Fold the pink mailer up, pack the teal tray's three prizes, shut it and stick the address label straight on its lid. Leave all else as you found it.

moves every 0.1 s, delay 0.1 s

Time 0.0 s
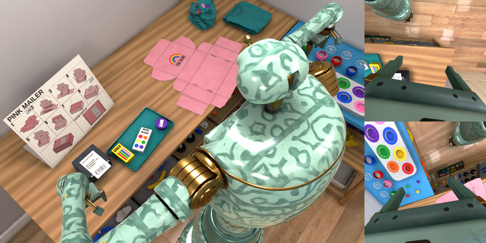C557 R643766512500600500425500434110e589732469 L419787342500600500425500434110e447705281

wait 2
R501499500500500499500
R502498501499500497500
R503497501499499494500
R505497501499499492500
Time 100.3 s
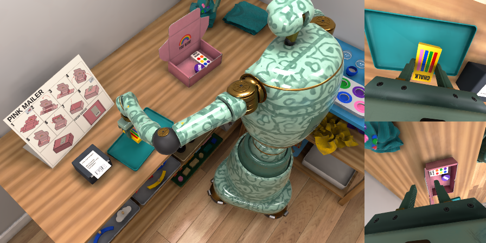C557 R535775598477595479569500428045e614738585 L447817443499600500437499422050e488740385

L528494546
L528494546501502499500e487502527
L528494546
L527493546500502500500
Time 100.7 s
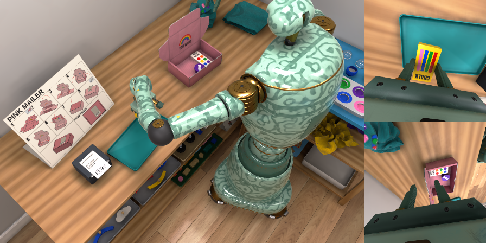C557 R535775598477595479569500428045e614738585 L459814462500600500435500424050e483741394

L527493546
L528493546501502500500
L528494545
L528493545
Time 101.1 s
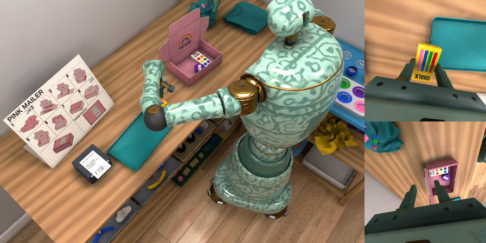C557 R535775598477595479569500428045e614738585 L471812482499600500433499426050e478743409

L528493546500501500500
L528494546500502500500
L528494546
L528494545501502500500
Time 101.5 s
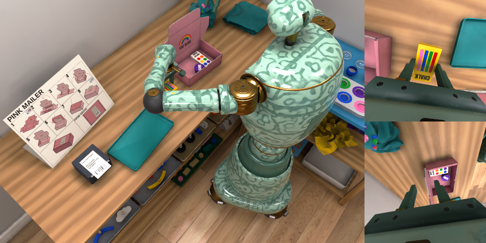C557 R535775598477595479569500428045e614738585 L484809505500600499432499427050e476743434

L529495545501502500500
L529496545500502500500
L529497545
L529498545501502500500
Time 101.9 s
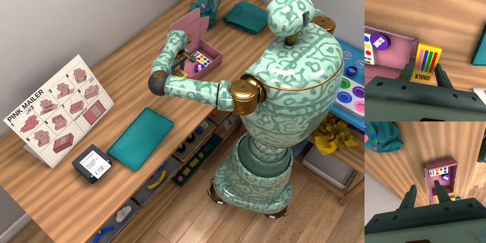C557 R535775598477595479569500428045e614738585 L495808522500600499430499429050e479743449

L529500545
L527502541501501500500
L518502526
hold
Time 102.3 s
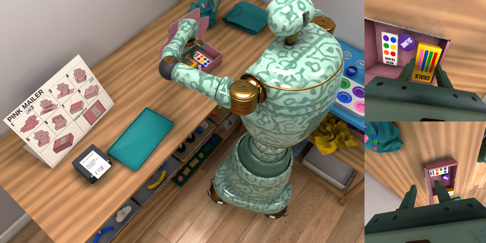C557 R535775598477595479569500428045e614738585 L507808541500600499429499430050e490744471

hold
hold
hold
hold
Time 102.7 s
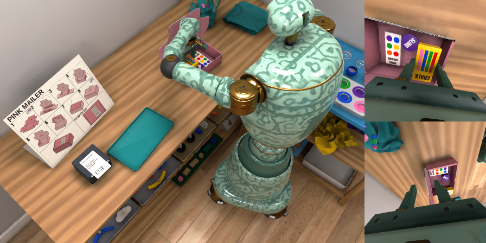C557 R535775598477595479569500428045e614738585 L507808540500600500429500430050e490744471

L494516506500501500500
L489533511
L492540509
L497536503
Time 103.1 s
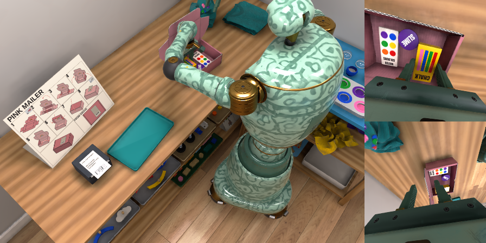C557 R535775598477595479569500428045e614738585 L504817544500600500428500430050e492749473

L499528499
L500520499
L500513500
L500508500
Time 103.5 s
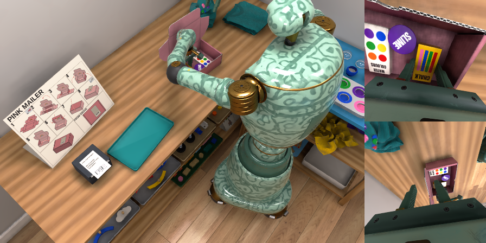C557 R535775598477595479569500428045e614738585 L504829544500600500428500430050e495756474

hold
hold
hold
L500502499500500500509
hold
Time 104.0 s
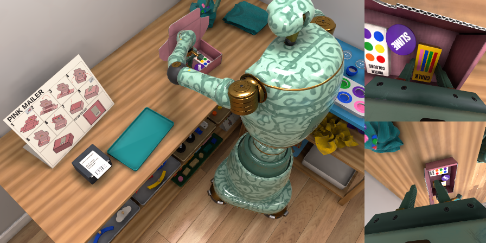C557 R535775598477595479569500428045e614738585 L504829544500600500428500430050e496757474

hold
hold
L501496500
L501493500
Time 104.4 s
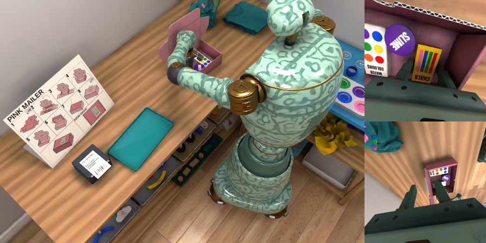C557 R535775598477595479569500428045e614738585 L504830544500600500428500430059e496757474

L500493500
hold
L500498499
hold
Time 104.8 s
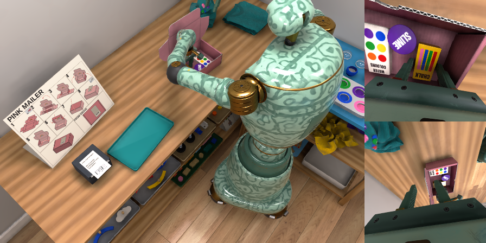C557 R535775598477595479569500428045e614738585 L504828544500600500428500430059e495756474

hold
hold
L500479500
L501459499
L505451495e488469495
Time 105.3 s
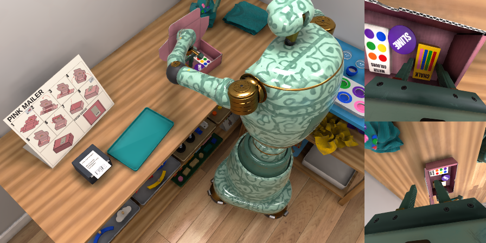C557 R535775598477595479569500428045e614738585 L504825544500600500428500430059e494755474

L508457490500501499500e487471491
L499470483502505499500
L488485479505510500500
L484492480507513500500
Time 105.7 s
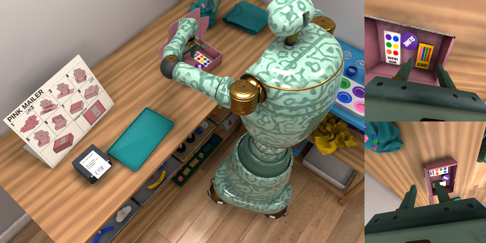C557 R535775598477595479569500428045e614739585 L505808540500600502426501433059e488744469

L486494482508515499500
L487493485509516499500
L487492486509517500500
L487492487509517500500
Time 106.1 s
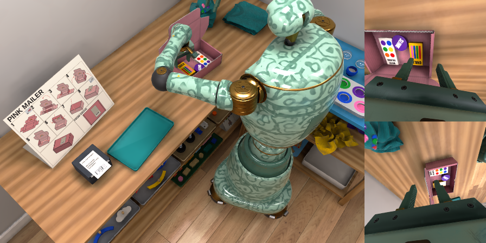C557 R535775598477595479569500428045e614739585 L498805532502599514413508451059e481745454

L487491487509516500500
L486491488508516500500
L486489489508516500500
L486489490509516499500
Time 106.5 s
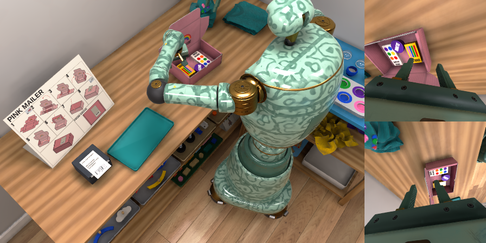C557 R535775598477595479569500428045e614739585 L492800526507596527403513478059e477748439

L486488491509517499500
L486487491509517500500
L486486493509516500500
L486486494509516500500
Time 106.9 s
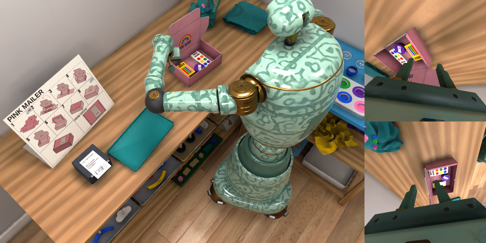C557 R535775598477595479569500428045e614739585 L486796523515592535401515501059e477749431

L486485495509516500500
L486485495509516500500
L485485496509517500500
L485485497509517500500
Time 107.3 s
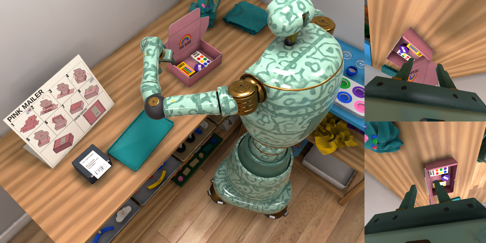C557 R535775598477595479569500428045e614739585 L480790521524587543404514526059e477749426

L486485499509516500500
L486485501509516500500
L485486504509517500500
L485489507508517500500
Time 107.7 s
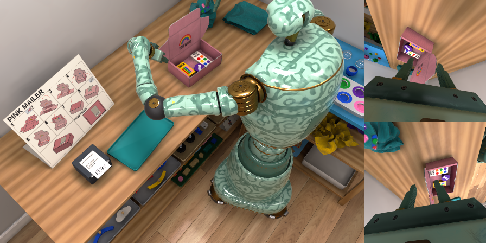C557 R535775598477595479569500428045e614739585 L474783520536581547414509550059e477750426

L486493513508516500500
L486498523507512500500
L487503530505508500500
L492504521
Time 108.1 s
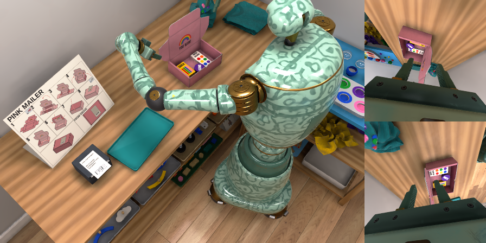C557 R535775598477595479569501428045e614739585 L467780526547575547428502569059e478750439

L497502508501501501500
hold
L501499499
hold
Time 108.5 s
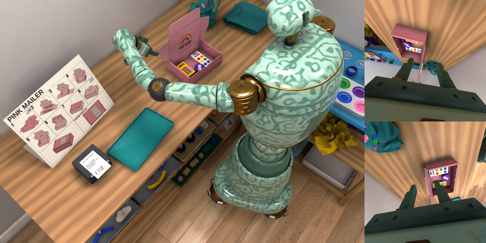C557 R535775598477595479569500428045e614739585 L465781531549574547431500572059e479749447

hold
R496519494 L514515507
R492537488500499499500 L526529514
R491539489 L526531516
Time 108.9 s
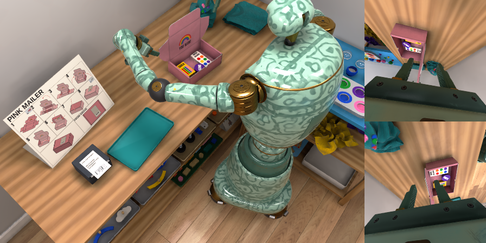C557 R534778597477595479569501428045e613740585 L467784533548574547431500572059e480751447

R493529492 L517523513
R496518495500500501500 L511515508
R498511497 L507508505
L503503503
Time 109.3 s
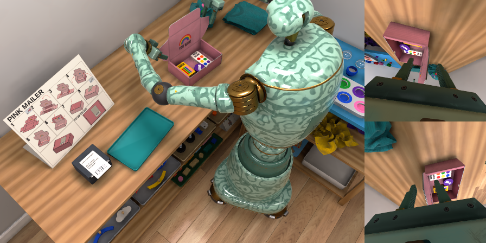C557 R531792593478595479570500428045e611748583 L475795538548574546431500572059e482758448

R500501499
hold
hold
hold
hold
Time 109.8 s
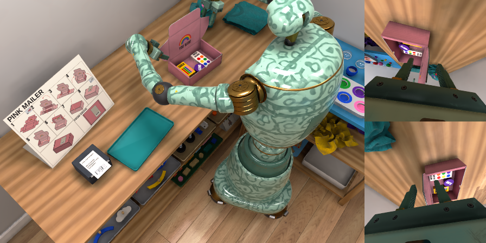C557 R531793593478595478570500428045e611748583 L476795539548574547431500572059e482758449

R501499500
hold
R501499500
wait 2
R501499500500500500460 L501499499500500500460
R501499499500500500460 L501499499500500500460
R500499499500500500460 L500500499500499500460
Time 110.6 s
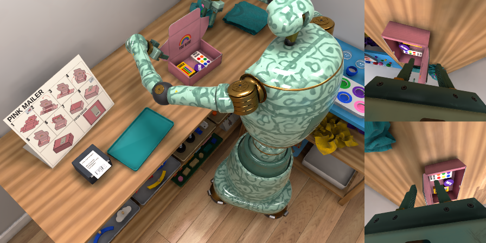C557 R531793593478595478570500428031e612748583 L476795539548574547431500572039e482758449

R500500500500500500484 L500500500500500500477
R500500500
hold
hold
hold
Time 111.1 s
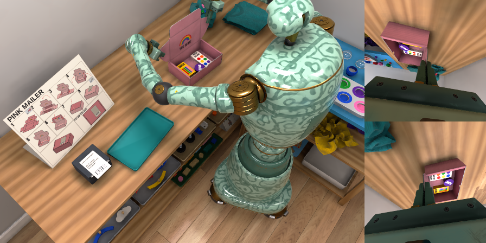C557 R531793593478595478570500429002e611748583 L476796539548574547430500572002e482758449

R501500498499507499500 L502499499499493499500
R502500497498513498500 L504499498498487498500
R503500496499514499500 L505499497498486499500
R502500496500512499500 L504499498499488500500e496498483
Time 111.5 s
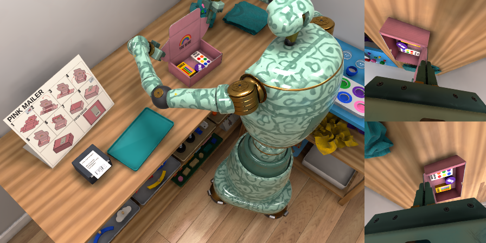C557 R531793593477595479561497421002e613748584 L476795539543574551422502563002e482759445

R502500496500511499500 L504499498499490500500
R502500496500510500500 L504499498499490500500
R502500496500510500500 L505499498500490500500
R502500496500510500500 L505500498500490500500
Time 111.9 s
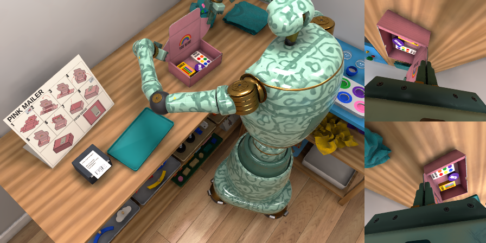C557 R532793591475595483548497412002e616748585 L478795538534575557413502549002e480759438

R502500496500511500500 L504499498499490500500
R501500496500511500500 L504499498499490500500
R501500496500510499500 L504500499499490500500
R501500496500510499500 L504500499500490500500
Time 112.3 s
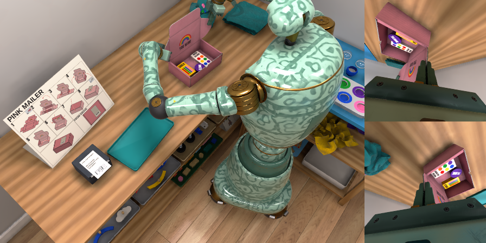C557 R533793590473595488534497406002e619748586 L479795537525575561407502536002e480759433

R501500496500510500500 L505499499500490500500
R501500496500510500500 L505499499499490500500
R501500496500511500500 L505499500499491500500
R501500495500511500500 L504500500499491500500
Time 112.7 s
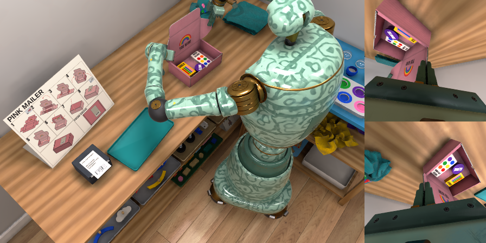C557 R533793588471595492519497402002e621747586 L481795536515575564402502521002e479758429

R501500495500510500500 L505500500499490500500
R500499496500510499500 L505500499499490500500
R500499496500510499500 L505500500499490500500
R500500496501510500500 L504499500499490500500
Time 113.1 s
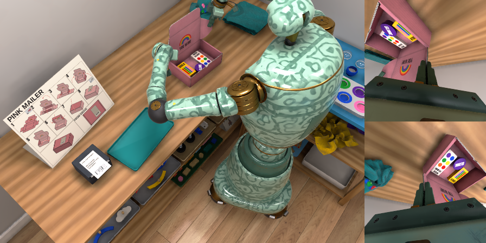C557 R533793586471596497504497400002e622746587 L483795536506575565400502506002e479758428

R500500496501510500500 L504499500499490501500
R500500496500510500500 L504499500499491501500
R500500496500510500500 L504500500499491500500
R500500496500510500500 L504500501499490500500
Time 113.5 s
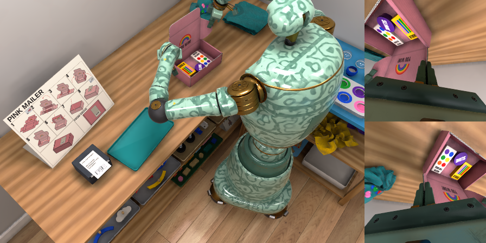C557 R533793585471596502487498401002e622745587 L484795536494576565401501489002e479759428

R499500496500510500500 L504500501499490500500
R499500496500510500500 L505500501499490500500
R499500496501510500500 L504500501499490500500
R499500496501510500500 L504500501499491500500
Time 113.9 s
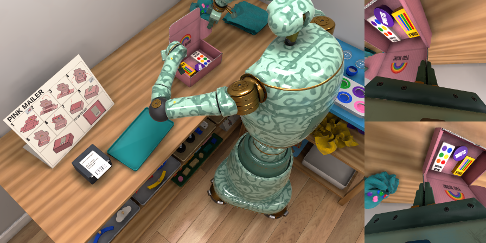C557 R533793583472596507472498404002e620744587 L486795537484576563404501474002e480760431

R499500496500510500500 L504500501499491500500
R499500496500510500500 L505500501499490500500
R499500496500510500500 L505500501499490500500
R498500496500510500500 L504500501499491500500
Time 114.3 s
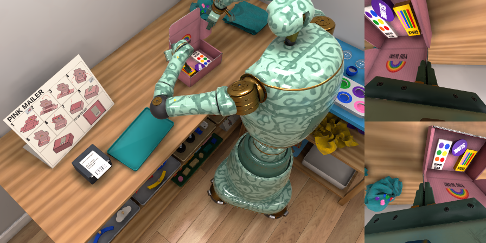C557 R533793582473596510459499409002e619743586 L487795537475576560408501461002e480761434

R498500496500510500500 L504500502499491500500
R498500497501510500500 L504499502499490500500
R498500497501510500500 L504499502499490500500
R498500497500510500500 L504500502500491500500
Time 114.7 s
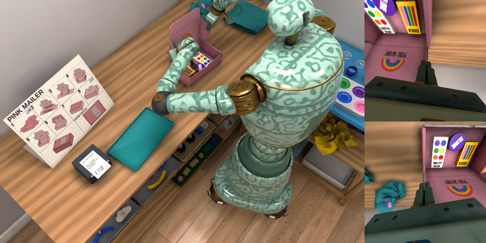C557 R532793580476596515446499416002e617742586 L489795538466576556415500448002e482762439

R498500497500510500500 L504500502500491500500
R498500497500510500500 L504500502499490500500
R498500497500510500500 L504499503499490500500
R498500497501510500500 L503500503500490500500
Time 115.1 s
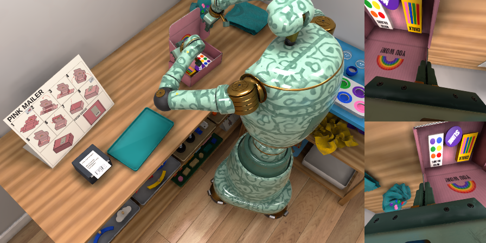C557 R531793579479596518433499426002e613740585 L490795539457576549425500434002e484763447

R497500497501510500500 L503500502500490500500e504498515
R498500497501510500500 L504500501500491501500
R503503495505506505500 L505502498504495505500
R507506492510502510500 L507505494510498510500
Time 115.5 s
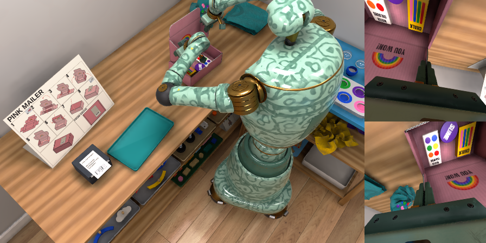C557 R530793577481596523424500435002e610738584 L492795540451575544433500426002e485763451

R510508490513501512500 L509507491512500512500
R510509490513500512500 L508508491512500513500
R509510491513500512500e511510503 L507509492512500512500
R508510492513500512500 L507509493512500512500
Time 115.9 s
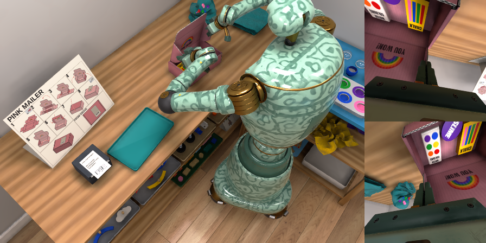C557 R534796574465585539424498435002e616742586 L495799536439556556433501426002e487770447

R508511492513500512500 L507510493513500512500e507514492
R508511492513500512500 L507511493513500512500e507513493
R507512493513501512500 L506511494513500512500e508514495
R505513494512501512500 L505512495513500512500e510516497
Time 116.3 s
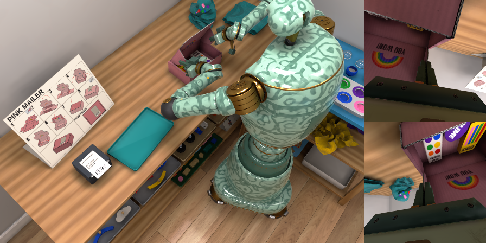C557 R537802570449566556424496435002e620751585 L498804534430529565433503426002e490778442

R505513495513500512500 L504513495513500512500e511515498
R505512496512500511500 L504512496512500512500e511514500
R503507497507500507500 L503507497507500507500
hold
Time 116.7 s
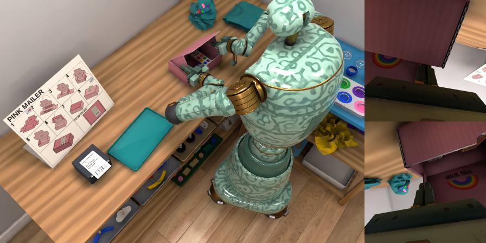C557 R539807568440548564425495434002e620759583 L499808532427508568432504427002e494782442

L501500499
hold
R500499500501500500540 L501500500501500500500
R500499501501499499540
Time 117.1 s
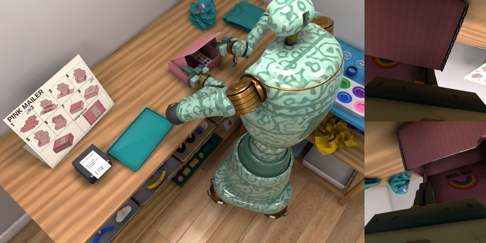C557 R539807568440547564425495434003e620760583 L499808532427508568432504427002e494783442

R502499500502498498539
R507496495502497498500
R513492489502497498500
R518487484e506502501
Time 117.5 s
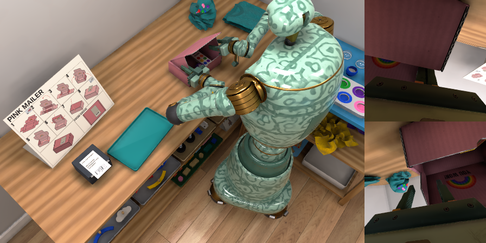C557 R542805566439547563428499431055e622760583 L499809532427507568432504427002e494783442

R520484481501498498500e505503500
R514482486502494494500e505492504
R506481494503490490500e505477508
R502481498503487488500e505467510
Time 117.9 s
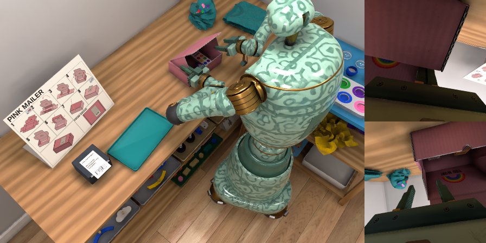C557 R547799561438550560433505426055e624759584 L499809532427507568432504427002e494783442

R502481498503486487500
R502481499503486487500
R502480498503486487500
R502480498503486487500
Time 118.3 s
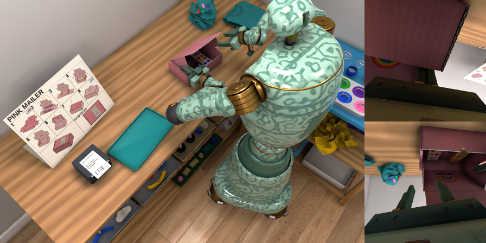C557 R548791560437559550451520415055e627745588 L499809532427507568432504427002e494783442

R501480497503487487500
R500480497504487487500
R498479497504486487500
R497480496503486487500
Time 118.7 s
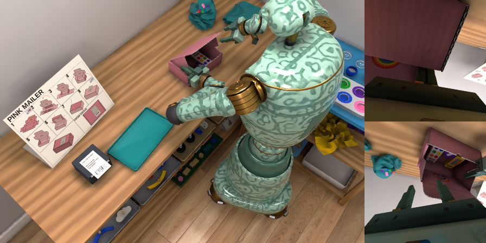C557 R549782559440569540474531409055e630733589 L499809532427507568432504427002e494783442

R495480496503486487500
R493481495503486487500
R490481494503487487500
R487483494503487487500
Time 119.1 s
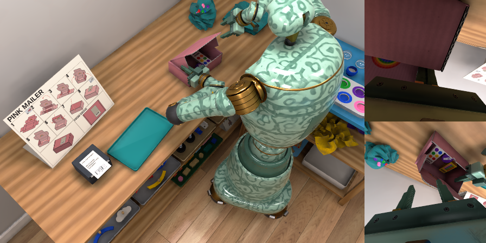C557 R546774557446578532500538407055e629722588 L499809532427507568432504427002e494783442

R484485494504486487500
R482489495504486487500
R480492495503486487500
R478496495503486487500
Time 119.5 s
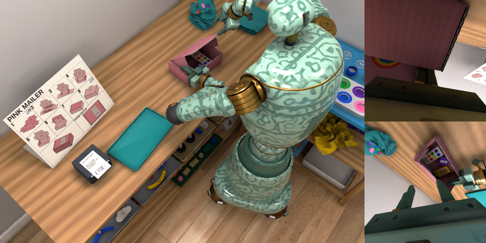C557 R538768554458587525530539413055e618714584 L499809532427507568432504427002e494783442

R476500496504486488500
R476504498504486488500
R477508499503487487500
R479514500503487487500
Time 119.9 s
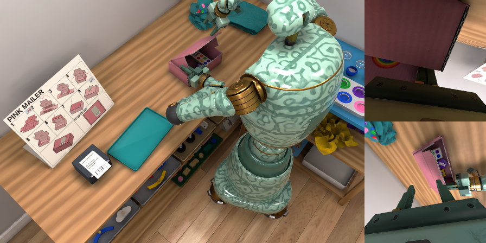C557 R527770553471593522554535423055e605714579 L499809532427507568432504427002e494783442

R483518500503487489500
R494517497503492494500
R505515492501497498500
R510514491
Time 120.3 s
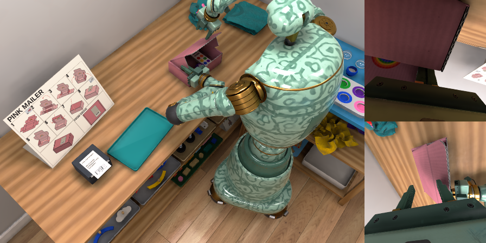C557 R524776553479595522566531432055e598717576 L499809532427507568432504427002e494783442

R509515492
R507518494
R505521496
R502523499
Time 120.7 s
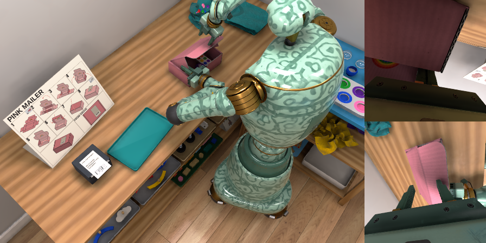C557 R527783549479595521567530432055e599721577 L499809532427506568432504427002e495783442

R500523501
R497520504
R496518505
R495515507
